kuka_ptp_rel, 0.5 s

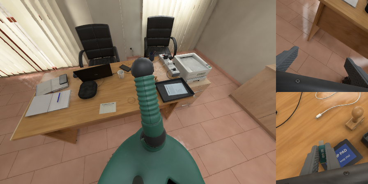R joints 37 36 -24 111 99 10 100, 366 -676 95, 31 -52 -80, -91 -40 -9, 17. L joints 73 28 -3 106 49 75 58, 332 500 193, 63 -42 -66, -42 -89 17, 110. Torso joints 543. Base. Head -58 53. Camera 71 -63 772, 32 -51 -80, -85 -53 0

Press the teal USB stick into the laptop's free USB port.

R: PTP_REL {A1 17.51, A2 4.82, A3 -2.75, A4 -10.25, A5 -13.06, A6 30.53, A7 -21.61}
R: GRIP(0.0)
